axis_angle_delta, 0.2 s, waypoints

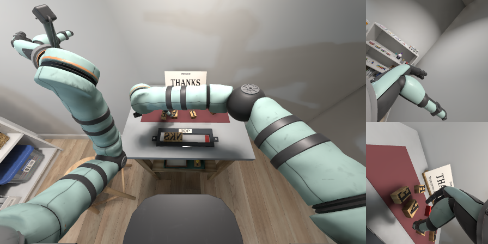R 533 52 64, -2 -45 -89, 100 -3 -1, 34, tips 13 7 105, 12 71 106, 5 36 62. L 512 336 369, 98 21 -3, 21 -98 0, 81, tips 13 10 103, 18 -89 104, 3 -89 105. Base. Head 0 45. Camera 171 2 499, 56 0 -83, 0 -100 0

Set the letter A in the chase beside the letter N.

right position: 0.9 0.2 -1.4; rotation: -1.00 -0.10 0.00 4.6; gripper: 3.4; thumb: 0.0 0.0 0.0; index: 0.0 0.0 0.0; middle: -0.1 0.0 0.0
left position: 0.0 0.0 0.0; rotation: 0.86 -0.33 -0.39 0.2
base: 0.0 0.0 0.0
head: 0.1 0.0
